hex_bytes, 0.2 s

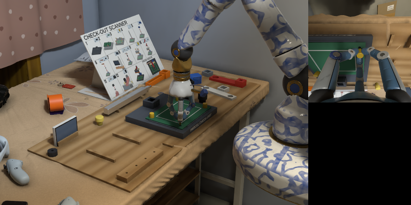R 90 755 1514, 0 100 0, -90 0 -43, 10, tips 0 -11 145, 11 7 145, -13 8 146. Base. Camera 829, 0 42 91, 100 1 0

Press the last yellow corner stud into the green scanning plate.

7FD802831800800800D84800800800800800800800800800800800800
